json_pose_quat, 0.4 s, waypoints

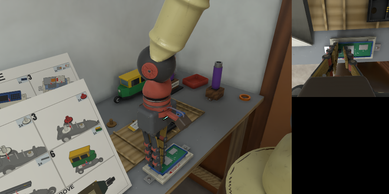R 314 178 39, 0 0 -100, 17 -98 0, 16. Camera -45 452 492, 72 -49 -49, -58 -82 -3
{"arm": {"position": [0.314, 0.178, 0.039], "rotation": [0.001, 0.996, 0.088, 0.001], "gripper": 0.016}}

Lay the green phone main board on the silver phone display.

{"arm": {"position": [0.315, 0.177, 0.050], "gripper": 0.057}}
